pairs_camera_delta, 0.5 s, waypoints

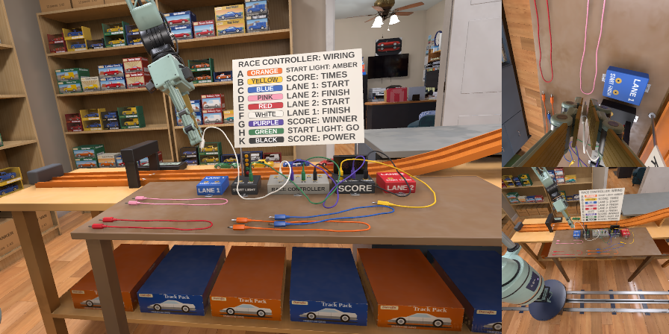R -163 -88 869, 38 91 -14, 21 6 98, 11. Base. Camera 303, -7 -97 -25

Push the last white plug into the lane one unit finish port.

position x=+28 y=+35 z=+43 rotation rx=+15.4 ry=+11.3 rz=-7.9 grip=-11 | base forward=+0 left=+0 turn_left=+0.0
